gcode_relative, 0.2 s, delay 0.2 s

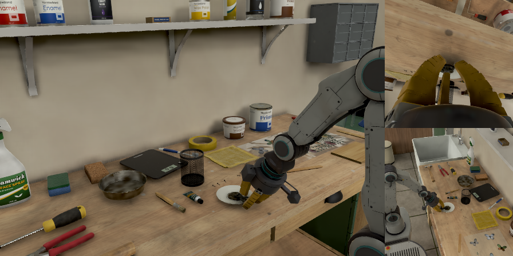R 418 4 21, 53 0 -85, -43 86 -26, 23. Camera -130 576 505, 78 -54 -32, -58 -81 -3

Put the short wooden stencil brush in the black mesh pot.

G91 G1 X-0.6 Y4.9 Z22.5 A2.0 B0.3 C-2.5 S34.6
